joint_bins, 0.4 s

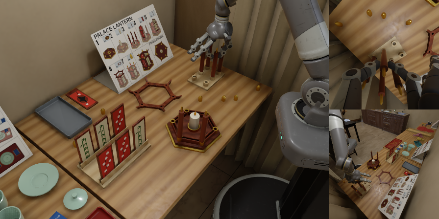R joints 34 33 -24 101 3 57 -103, 392 -439 161, 1 0 -100, 94 35 1, 16, tips 0 -21 176, 30 120 161, 0 18 178, -30 120 161. Torso joints 756. Base. Camera 457 806 969, 10 -71 -69, -99 -16 2

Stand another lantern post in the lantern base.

123 117 125 127 117 142 131 2 128 128 128 128 120 133 128 128 128 128 120 133 128 128 128 128
